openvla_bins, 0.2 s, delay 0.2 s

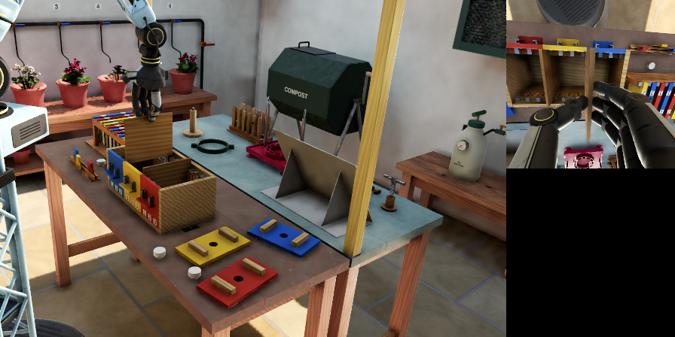R -356 -186 1688, -12 88 47, -61 -44 66, 2, tips 0 -15 175, 30 11 178, 0 11 178, -30 11 178. Base. Camera 832, 7 -92 -40

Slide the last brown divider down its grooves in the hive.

128 128 128 128 128 128 1 128 128 128 128 128 128 128 128 128 128 128 128 128 128 128
